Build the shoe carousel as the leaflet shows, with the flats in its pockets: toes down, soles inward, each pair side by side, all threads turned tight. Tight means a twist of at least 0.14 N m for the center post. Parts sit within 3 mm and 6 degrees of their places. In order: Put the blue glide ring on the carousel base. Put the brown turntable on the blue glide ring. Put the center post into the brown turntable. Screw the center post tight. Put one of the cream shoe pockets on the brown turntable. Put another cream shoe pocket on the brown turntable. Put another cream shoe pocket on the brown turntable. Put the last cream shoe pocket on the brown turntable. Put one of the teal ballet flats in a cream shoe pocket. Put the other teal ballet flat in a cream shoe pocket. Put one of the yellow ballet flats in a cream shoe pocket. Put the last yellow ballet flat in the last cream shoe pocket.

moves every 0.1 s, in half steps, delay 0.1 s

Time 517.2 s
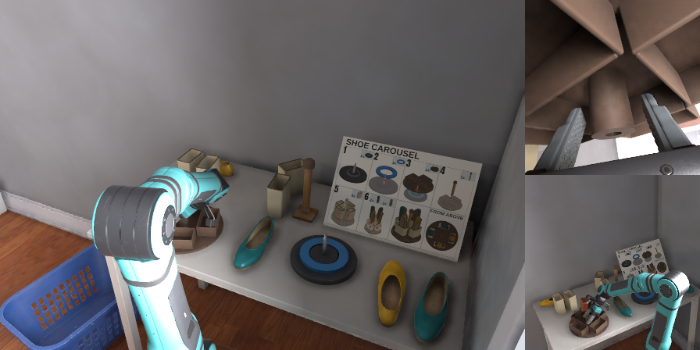C532 R431722539445577534448500415060

hold
hold
R501498497500500500463
hold
hold
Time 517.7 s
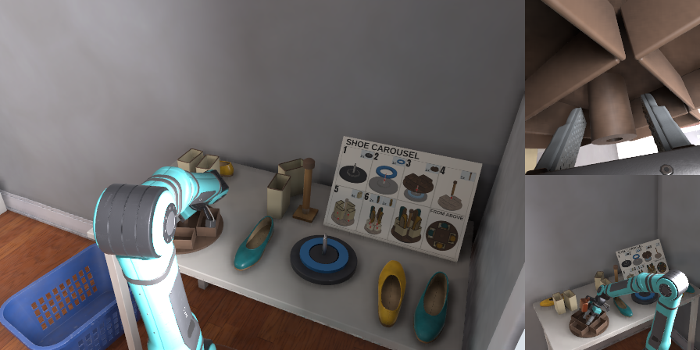C532 R431722539445577534448500415049

hold
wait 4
R502474499
R507452496500504500500
R531428486500512500500
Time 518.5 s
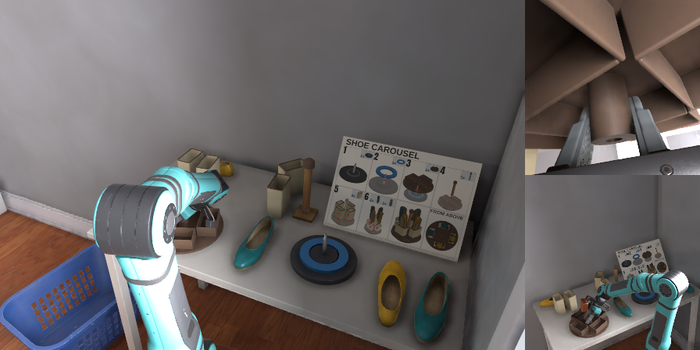C532 R431722539445577534448500415034

R563414473501522502500
R599418458501530502500
R625426448500538500500
R641438444500544497500
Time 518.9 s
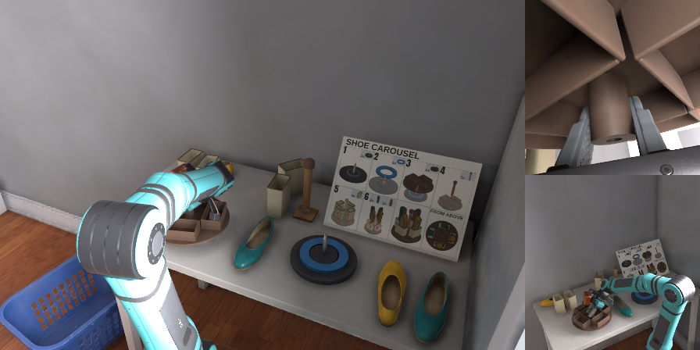C532 R439710536448576539440499420034

R647446444500550497500
R651450444500554497500
R654454446500556500500
R657454447500558500500
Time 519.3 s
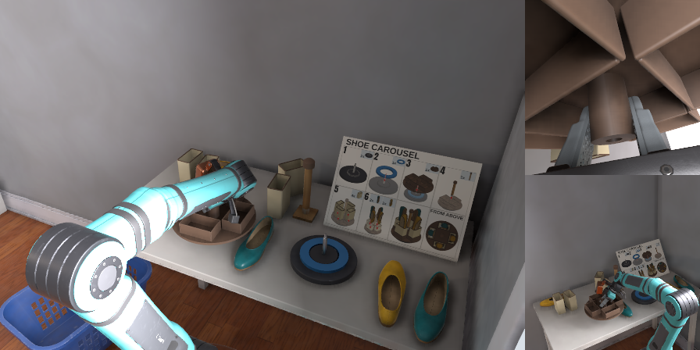C532 R462701527460576551421500439034

R659458451498558499500
R661460451499560497500
R661462451499558497500
R663462450501558498500
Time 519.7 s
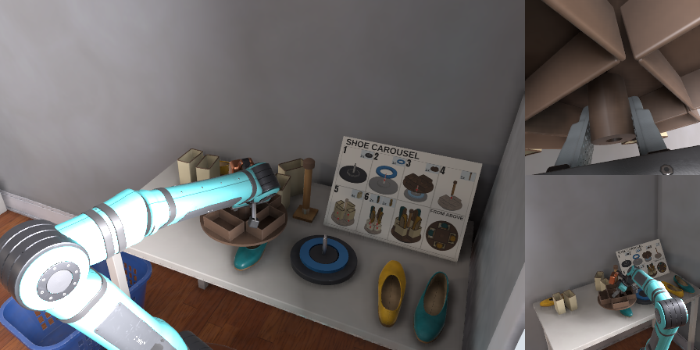C532 R488695519478576561405499467034

R663464450499556498500
R665468451498556498500
R665470450498552498500
R663478452500548500500
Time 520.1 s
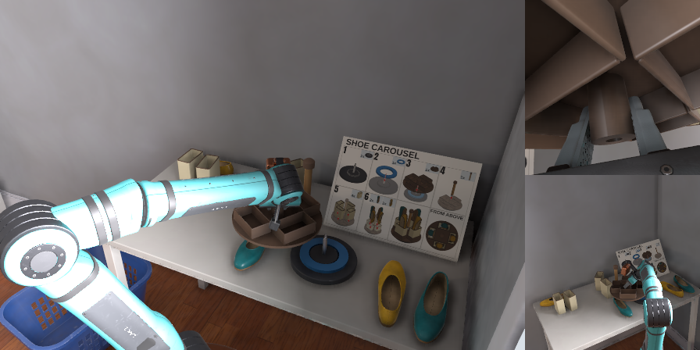C532 R515689511499577564400499499034

R655486452500542500500
R632504458500534500500
R603518466500528498500
R565534478
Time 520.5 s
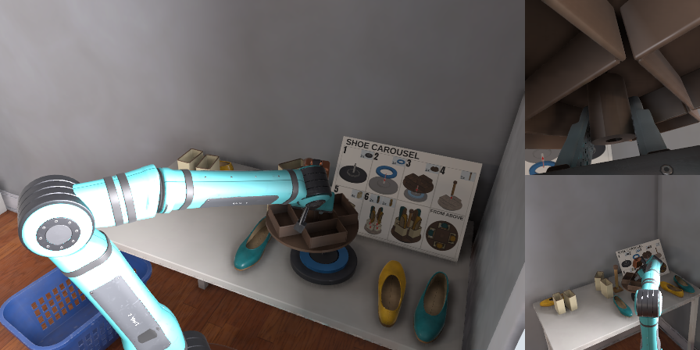C532 R540687503514577563403499524034

R532538487499510498500
R511530495
hold
R499502498
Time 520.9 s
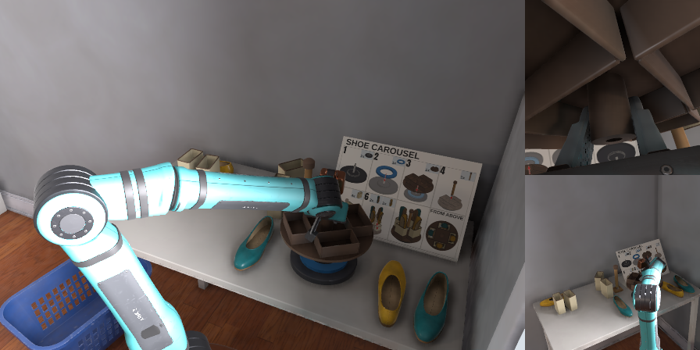C532 R548693501520577561405500531034

hold
hold
R499498498
R497502499
R497506499
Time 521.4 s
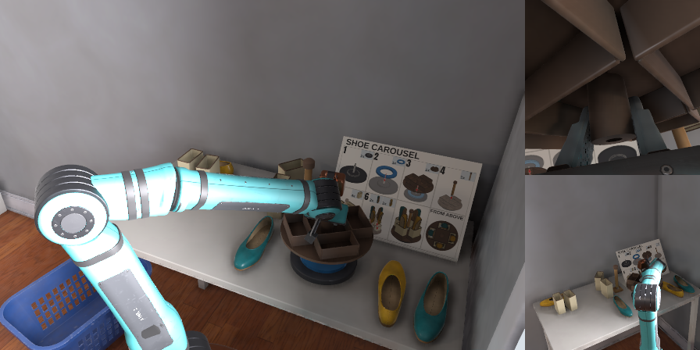C532 R548695501520577561405500531034

R497510499
R499510496
R499512496
R499510496
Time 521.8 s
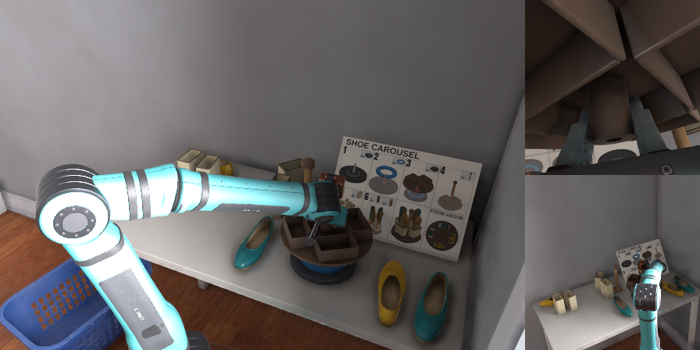C532 R548697501520577561405500531034

R499510498
R499510498
R499510498
R497510497
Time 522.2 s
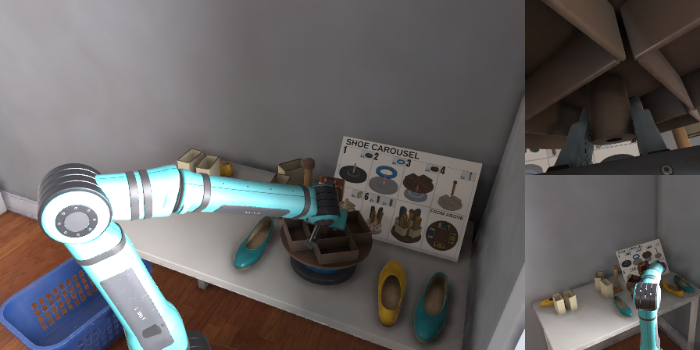C532 R548699501520577561405500531034

R497508497
R497506497
R499502498
hold
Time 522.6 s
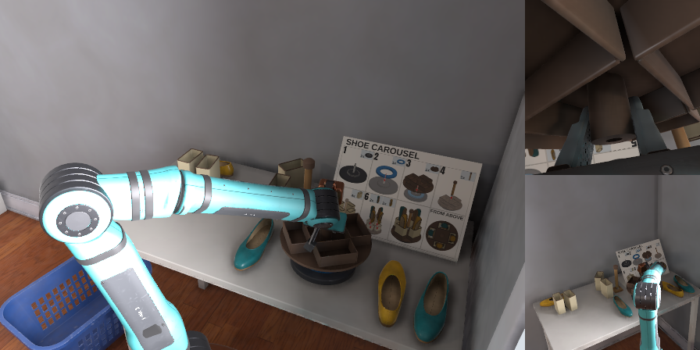C532 R548702501520577561405500531034

hold
hold
R497508497
R497522497
R499540496
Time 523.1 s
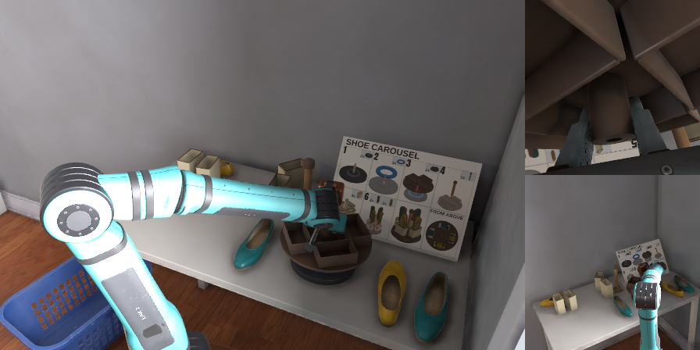C532 R548702501520577561405500531034

R499546498
R499548498
R497544499499500503500
R499534496
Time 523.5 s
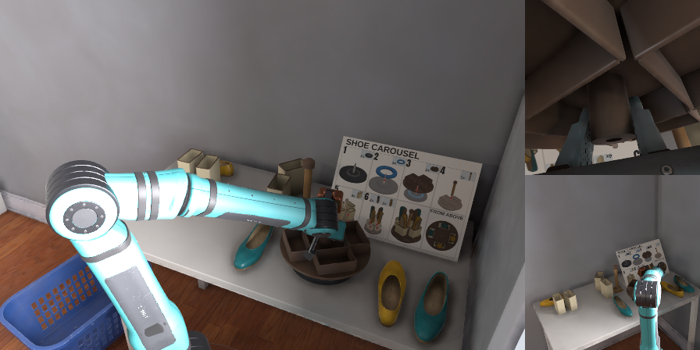C532 R548710501520576561405500531034

R499522496
R499512496500500500500
hold
hold
